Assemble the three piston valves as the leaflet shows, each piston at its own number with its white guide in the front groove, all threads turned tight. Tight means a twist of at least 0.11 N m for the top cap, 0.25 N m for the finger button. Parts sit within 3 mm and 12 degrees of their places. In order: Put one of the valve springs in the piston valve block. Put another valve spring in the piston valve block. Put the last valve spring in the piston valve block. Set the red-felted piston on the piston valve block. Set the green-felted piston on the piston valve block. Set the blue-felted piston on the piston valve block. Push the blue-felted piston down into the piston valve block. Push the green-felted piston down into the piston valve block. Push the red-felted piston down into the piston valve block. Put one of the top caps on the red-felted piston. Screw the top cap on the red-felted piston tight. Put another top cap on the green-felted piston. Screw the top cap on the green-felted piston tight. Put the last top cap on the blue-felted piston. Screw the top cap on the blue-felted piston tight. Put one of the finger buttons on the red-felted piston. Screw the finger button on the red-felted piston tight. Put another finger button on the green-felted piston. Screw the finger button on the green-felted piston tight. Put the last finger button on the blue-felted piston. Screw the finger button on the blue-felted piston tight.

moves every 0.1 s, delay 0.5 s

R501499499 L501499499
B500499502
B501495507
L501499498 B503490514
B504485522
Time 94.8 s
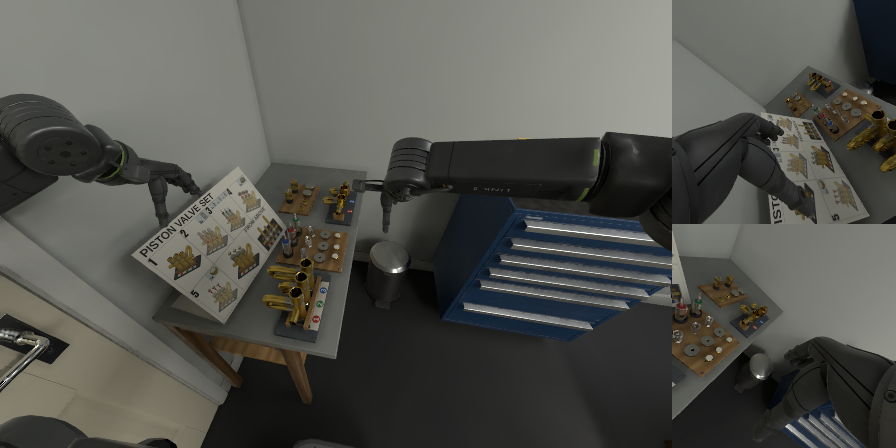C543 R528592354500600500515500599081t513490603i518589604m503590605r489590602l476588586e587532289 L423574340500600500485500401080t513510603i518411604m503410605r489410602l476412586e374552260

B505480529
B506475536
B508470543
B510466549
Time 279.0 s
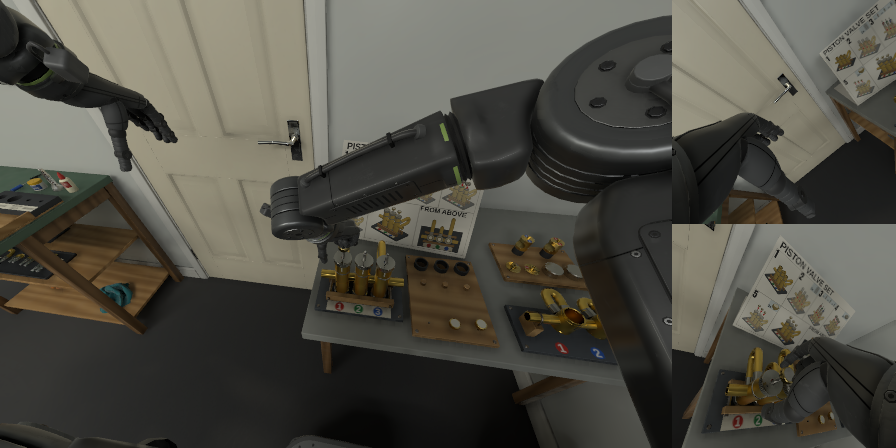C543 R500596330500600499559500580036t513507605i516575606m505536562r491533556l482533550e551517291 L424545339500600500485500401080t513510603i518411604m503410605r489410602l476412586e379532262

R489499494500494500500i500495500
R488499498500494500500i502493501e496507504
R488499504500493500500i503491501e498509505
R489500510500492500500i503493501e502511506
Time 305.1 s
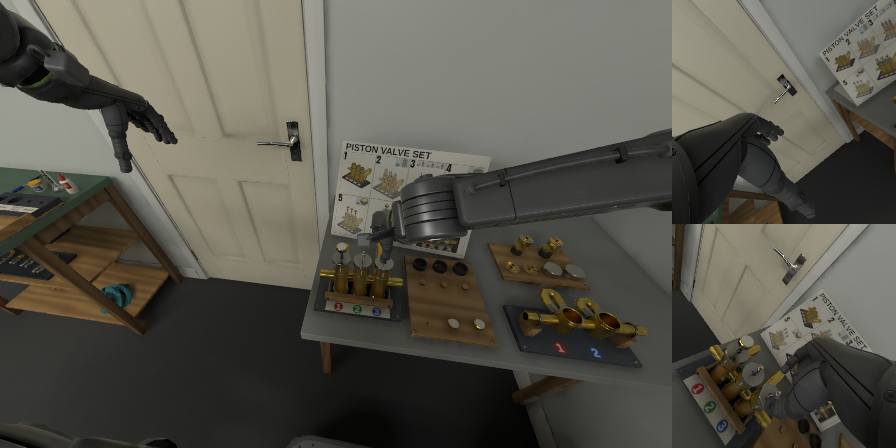C543 R526592325499600501483499599024t513514604i513565605m506537562r492534555l482533550e599520274 L423546340500600500485500401080t513510603i518411604m503410605r489410602l476412586e378533262

R552542481500494500500e529553446
R543549484500494499500e519543456
R533554487500494499500e511536470
R521553492500494499500
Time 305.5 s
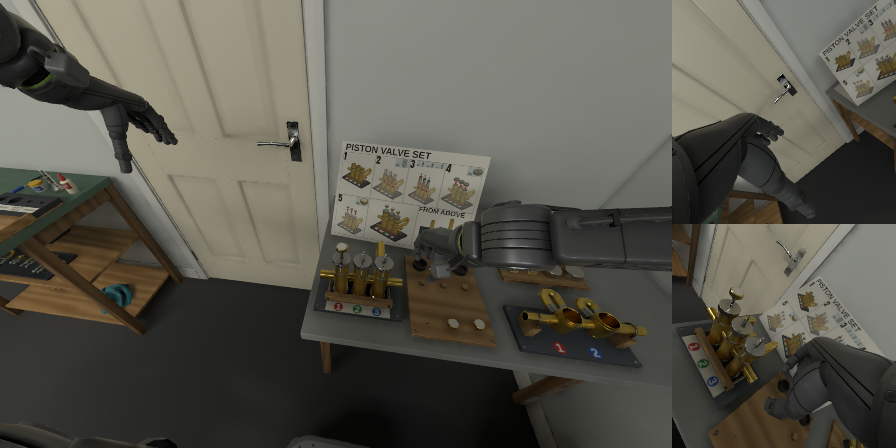C543 R547598318500600500475500597024t513514604i513565605m506537562r492534555l482533550e619535256 L423546340500600500485500401080t513510603i518411604m503410605r489410602l476412586e378533262

R511548495499495499500
R505537497
R501526498500498500500
R500514499
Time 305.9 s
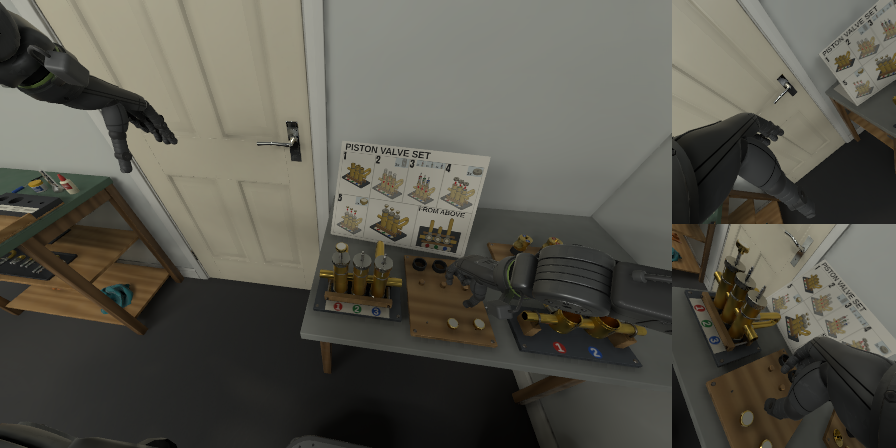C543 R564612312499600500468499595024t513514604i513565605m506537562r492534555l482533550e627551241 L423545340500600500485500401080t513510603i518411604m503410605r489410602l476412586e378533262

R500506499
hold
hold
hold
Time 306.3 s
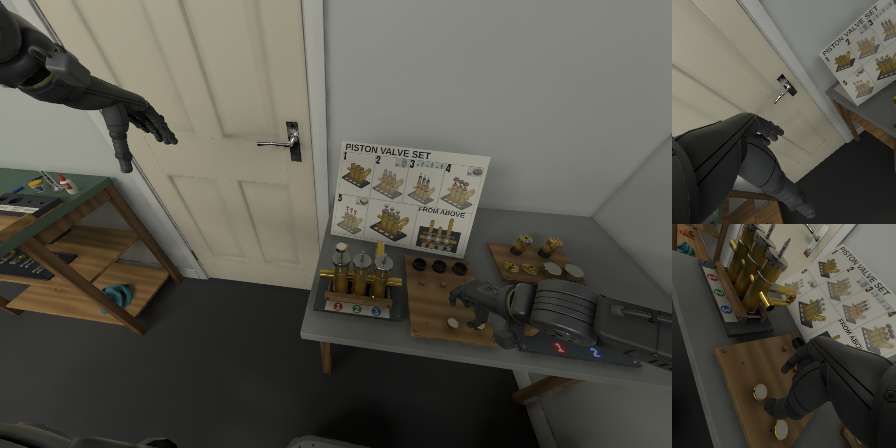C543 R568628310500600500463500593024t513514604i513565605m506537562r492534555l482533550e627556241 L423546340500600500485500401080t513510603i518411604m503410605r489410602l476412586e378533262

hold
hold
R499499500
hold
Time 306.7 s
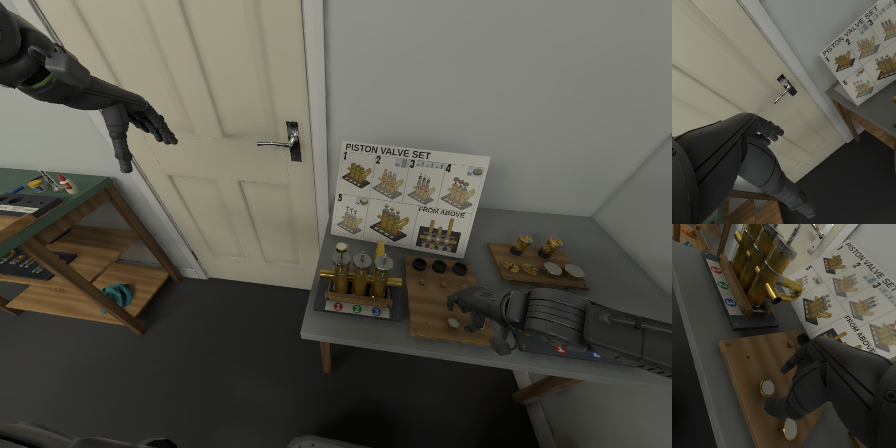C543 R568630310500600500462500592024t513514604i513565605m506537562r492534555l482533550e627557241 L423546340500600500485500401080t513510603i518411604m503410605r489410602l476412586e378533262

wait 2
R500504499
R500509499
R500514499
R500516499
R501514500
R500512499
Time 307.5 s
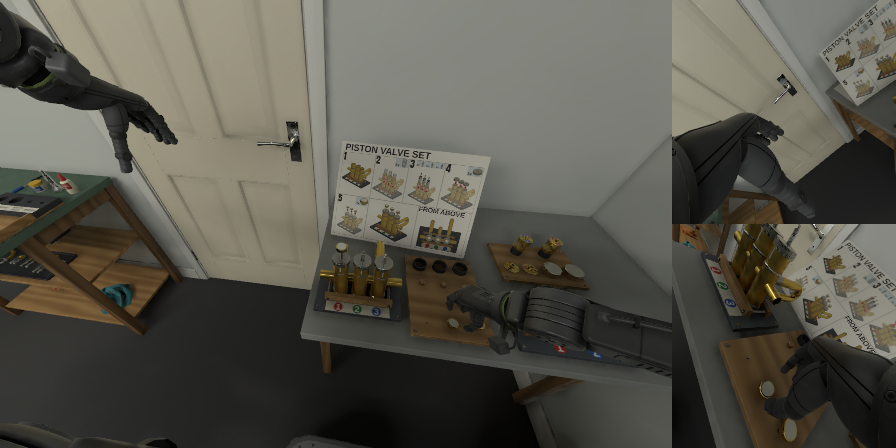C543 R568630311500600500462500592024t513514604i513565605m506537562r492534555l482533550e627557242 L423546340500600500485500401080t513510603i518411604m503410605r489410602l476412586e378533262

R500508499
R500505499
hold
hold
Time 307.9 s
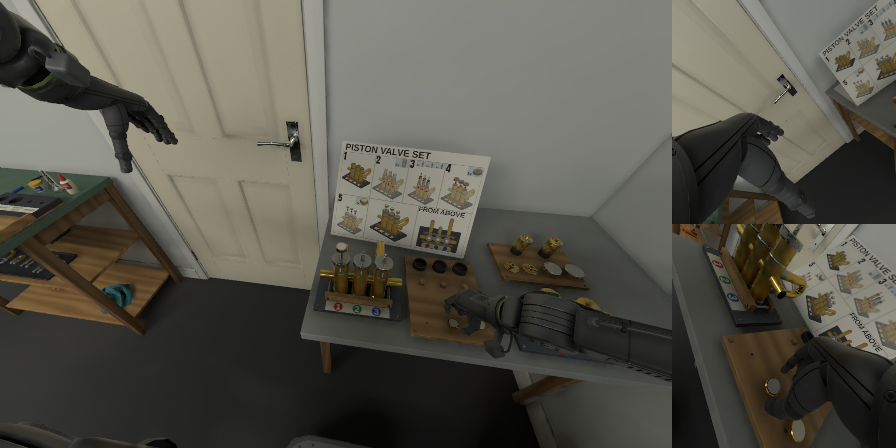C543 R568635311500600500462500592024t513514604i513565605m506537562r492534555l482533550e627559243 L423546340500600500485500401080t513510603i518411604m503410605r489410602l476412586e378533262

hold
Rt500502500i500498500
Rt500504500i500495500
Rt500504500
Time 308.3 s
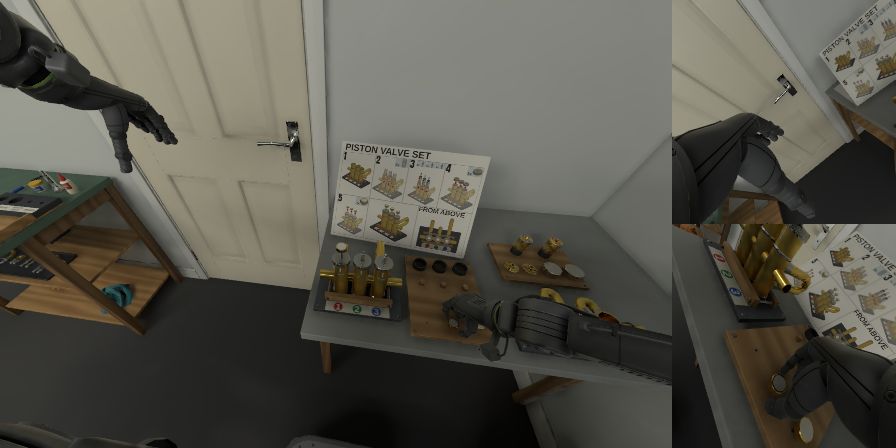C543 R568638311500600500462500592024t513514604i513565605m506537562r492534555l482533550e626560244 L423546340500600500485500401080t513510603i518411604m503410605r489410602l476412586e378533262

Rt500504500i500496500
Rt500504500i500496500
Rt500504500i500496500
Rt500504500i500496500
Rt500504500i500496500
Rt500504500i500495500
Rt500502499i500498499
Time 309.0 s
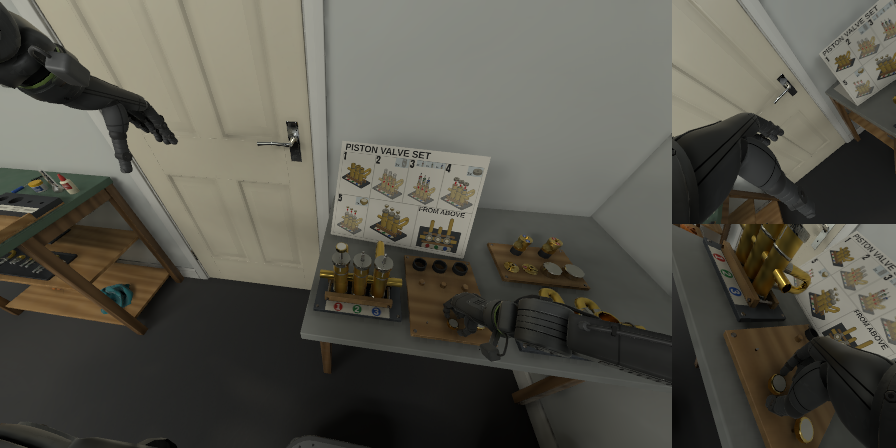C543 R568638311500600500462500592017t513518604i513560605m506537562r492534555l482533550e626560244 L423546340500600500485500401080t513510603i518411604m503410605r489410602l476412586e378533262

Rt500506498i501494498m500500499r500500499l500500499
Rt501511497i502490497m500500497r500500497l500500498
R500498499t501512497i502489497l501500498
R500490499m500500497l501500498
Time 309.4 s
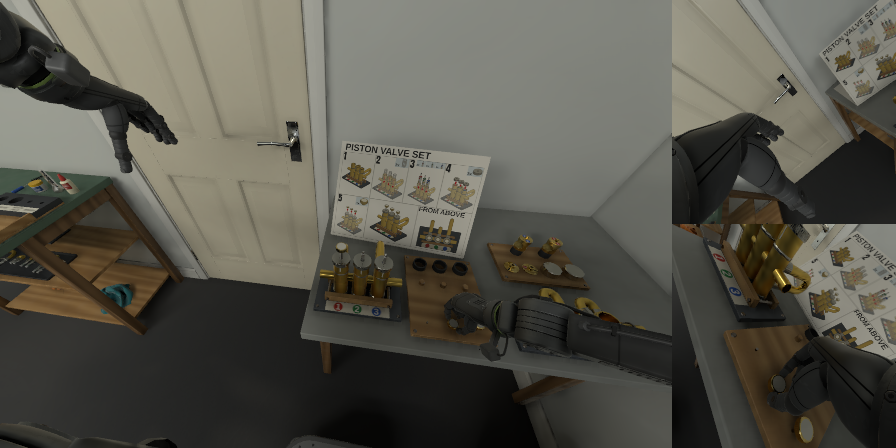C543 R568638311500600500462500592012t513522605i513556605m506537562r492534555l482533550e626560244 L423546340500600500485500401080t513510603i518411604m503410605r489410602l476412586e378533262

R499478500m500500497r500500498l501500498
R495462501500498500500i501489497r500500498
R489450503500496500500m500500497r500500498l500500498
R480442507500492500500
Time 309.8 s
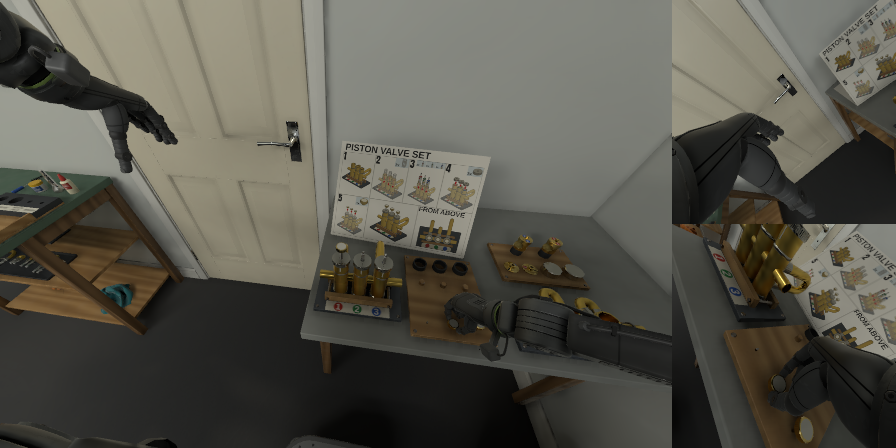C543 R568638311500600500462500592010t513523604i513555605m506537560r492534553l482533549e626560244 L423546340500600500485500401080t513510603i518411604m503410605r489410602l476412586e378533262

R472440511500490500500m500500498r500500498l500500498
R463442514500488500500m500500498
R457446517500487500500
R451452519500487500500
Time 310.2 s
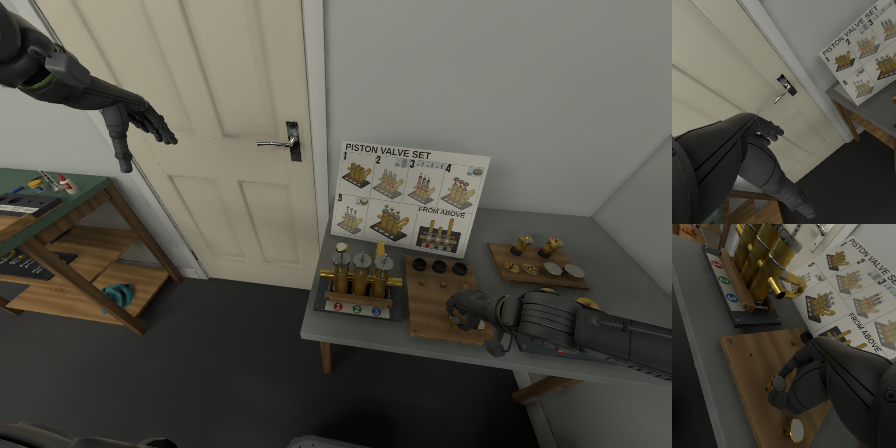C543 R567630311500600500461500592010t513523604i513555605m506537557r492534551l483533547e627556242 L423546340500600500485500401080t513510603i518411604m503410605r489410602l476412586e378533262

R447457520500487500500m500501498r500501499l500501499
R444462521500487501500
R441466522500487501500e464475550
R441471523500488501500e461478548
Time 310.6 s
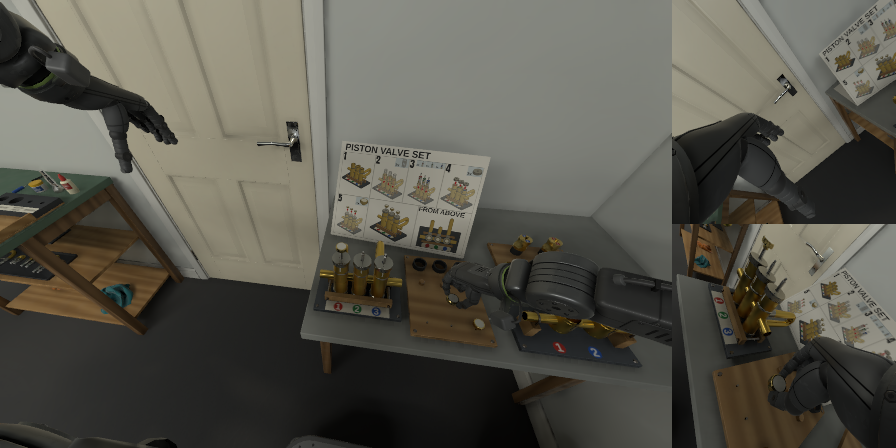C543 R558610315500600500451500587010t513523604i513555605m506537554r492533549l482533545e625549249 L423546340500600500485500401080t513510603i518411604m503410605r489410602l476412586e378533262

R442477522501488500500r499501499l500501499e457482546
R448485520501488501500e461490539
R456493516501488501500
R470504511501489501500
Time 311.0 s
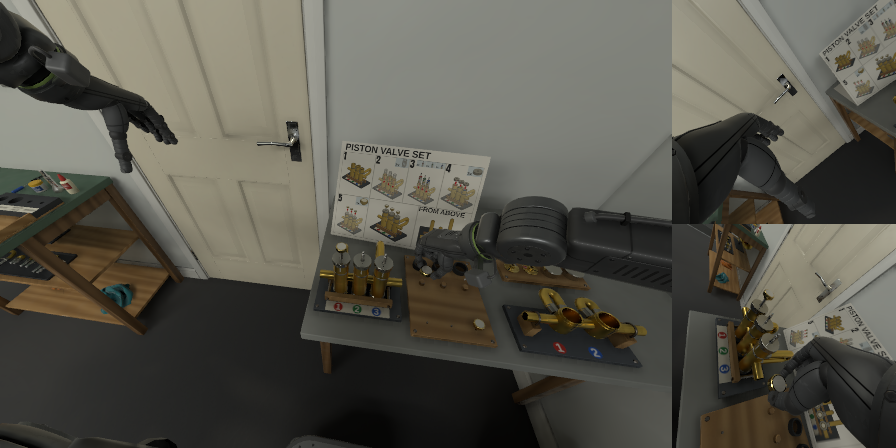C543 R540596322500600500438501579011t513523604i513555605m506538552r492534548l482534544e615540266 L423546340500600500485500401080t513510603i518411604m503410605r489410602l476412586e378533262

R483513506501492501500
R493517502500495501500
R499517500
R500511499500499500500
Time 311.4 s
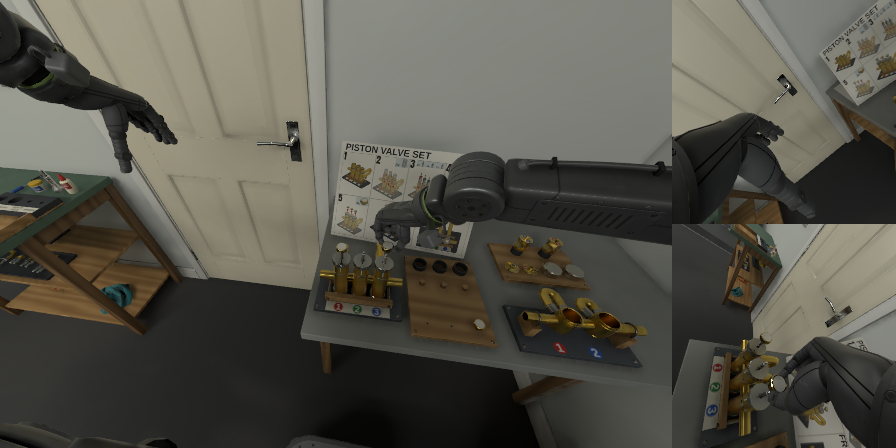C543 R521589330501600500427501569011t513523604i513555605m506538552r491535547l482535543e602535280 L423546340500600500485500401080t513510603i518411604m503410605r489410602l476412586e378533262

R501506499
hold
hold
hold
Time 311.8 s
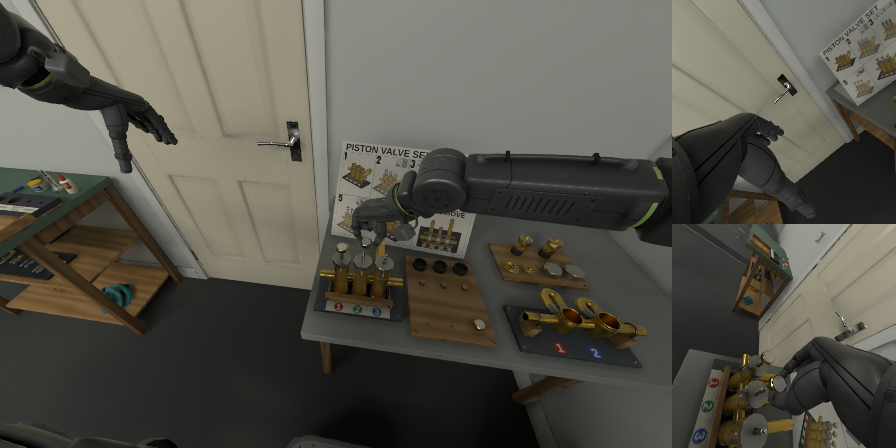C543 R514593332500600500421500562011t513523604i513555605m506538552r491535547l482535543e599538284 L423546340500600500485500401080t513510603i518411604m503410605r489410602l476412586e378533262

hold
hold
hold
R502499498
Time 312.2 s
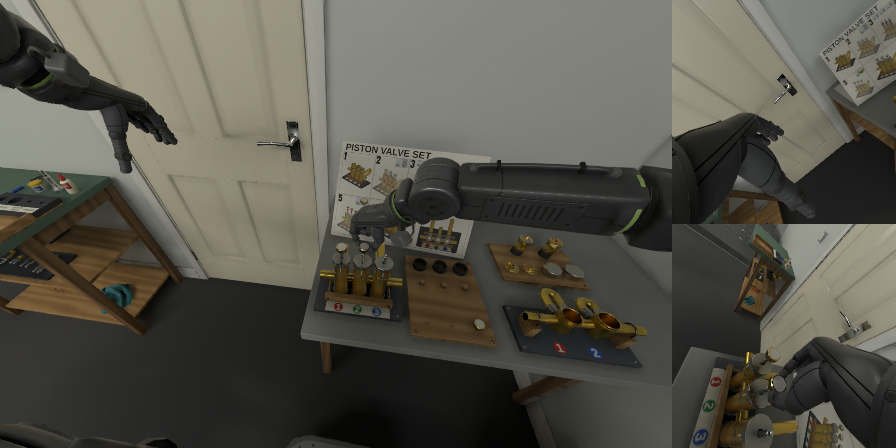C543 R514595332500600500421500561011t513523604i513555605m506538552r491535547l482535543e598539284 L423546340500600500485500401080t513510603i518411604m503410605r489410602l476412586e378533262

hold
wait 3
R500501500
hold
R500503500
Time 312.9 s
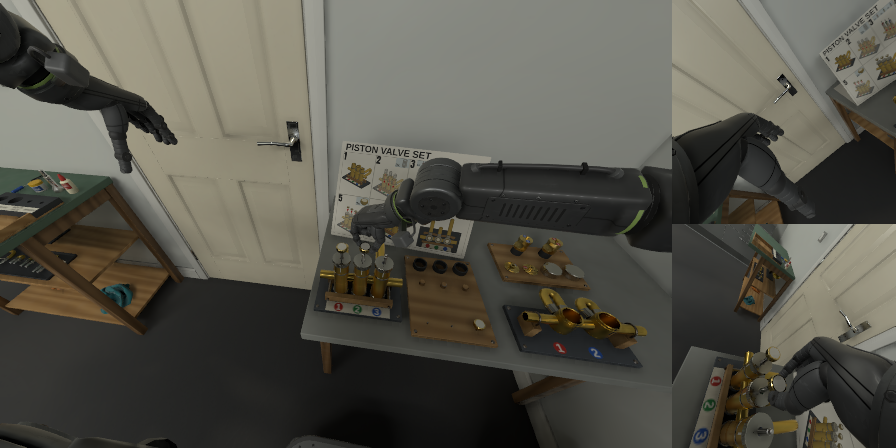C543 R515595332500600500421500562011t513523604i513555605m506538552r491535547l482535543e599539284 L423546340500600500485500401080t513510603i518411604m503410605r489410602l476412586e378533262

R500503499
R501504499
R501503499
R501502499
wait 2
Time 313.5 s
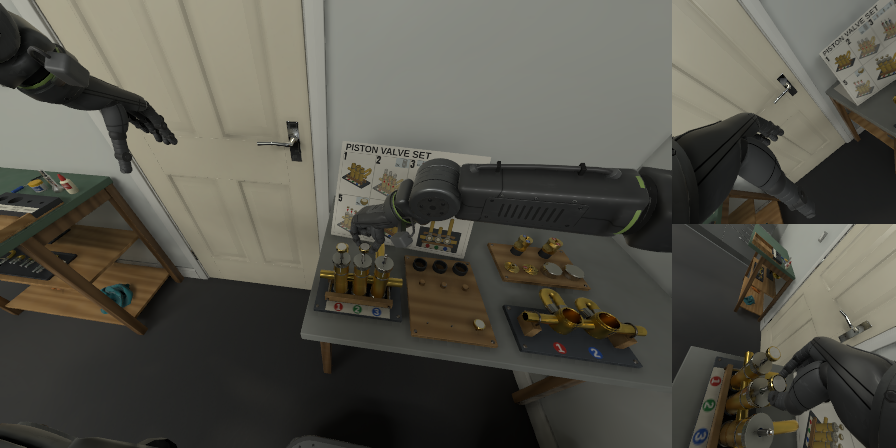C543 R514596333500600500421500561011t513523604i513555605m506538552r491535547l482535543e598539284 L423546340500600500485500401080t513510603i518411604m503410605r489410602l476412586e378533262

hold
R501500498500520500500
R501501498500541500500
R501500498501557500500
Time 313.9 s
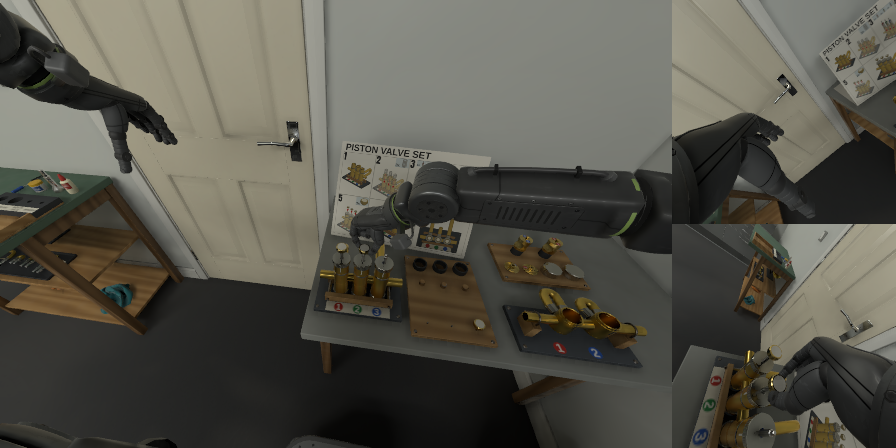C543 R514597333500600500421500562010t513523604i513555605m506538552r491535547l482535543e598540284 L423546340500600500485500401080t513510603i518411604m503410605r489410602l476412586e378533262

R501500498501562500500e471486515
R500500499501563500500e457474517
R500500499501563500500e441456514
R500500499501564499500e426443508
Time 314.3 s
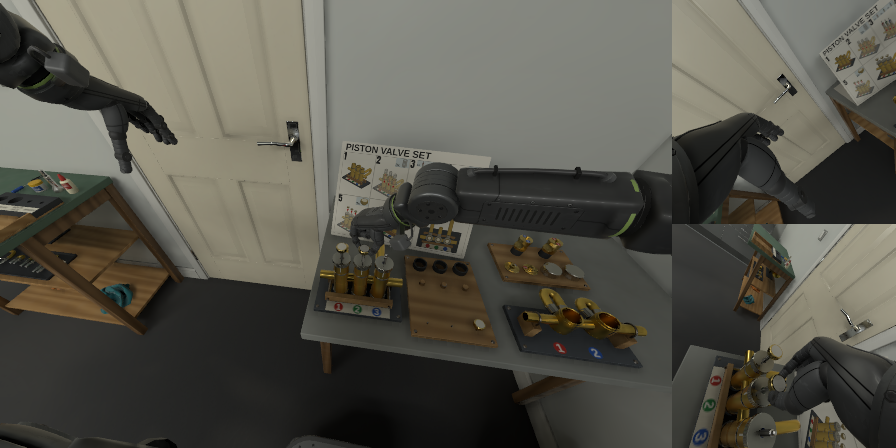C543 R514597332500600499428501569010t512524604i513555605m506538552r491535547l482535543e597538284 L423546340500600500485500401080t513510603i518411604m503410605r489410602l476412586e378533262

R501500498501564499500e415441500
R502499499501564498500e414452495
R502499499501561499500
R502499499501544499500
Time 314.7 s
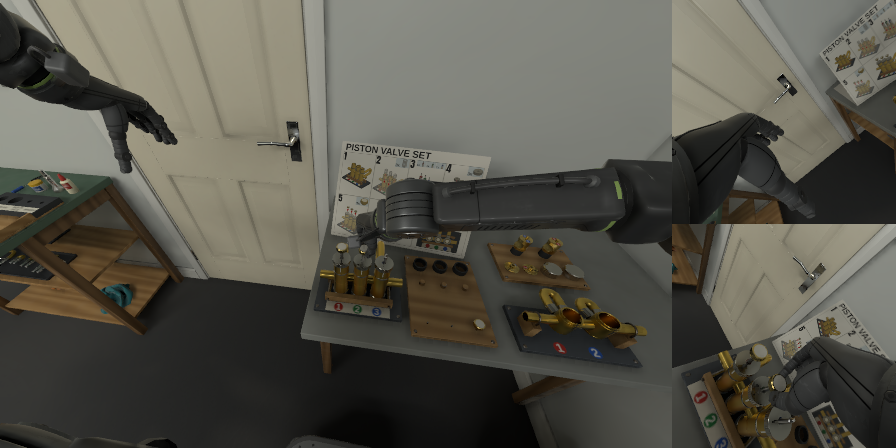C543 R514597332500600499490501599010t511524604i513555605m506538552r491535547l482535543e585530289 L423546340500600500485500401080t513510603i518411604m503410605r489410602l476412586e378533262

hold
hold
hold
Rt503508498i501494498r500501500
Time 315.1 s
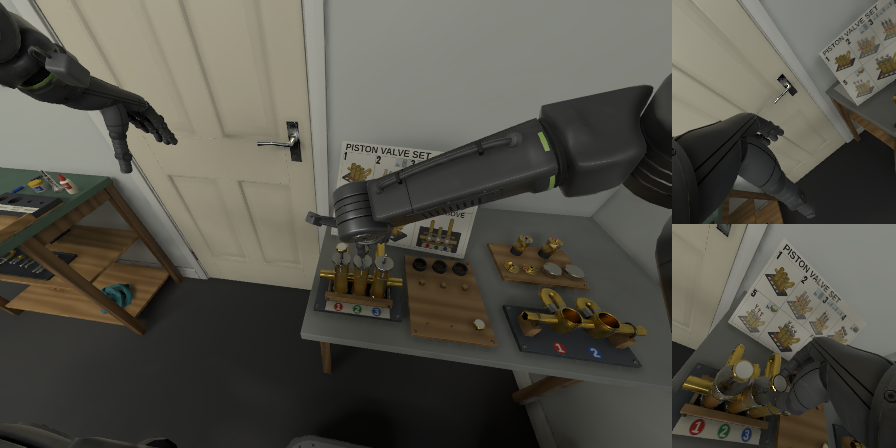C543 R515597332500600500559501581010t511523604i513555605m506538552r491535547l482535543e560514289 L423546340500600500485500401080t513510603i518411604m503410605r489410602l476412586e378533262

Rt503505499i501497499m500499501
Rt501502500i500498500m500500501
Rt499500500i500499500m500501500r500499500
R501500499t500499500i499500500m500501499
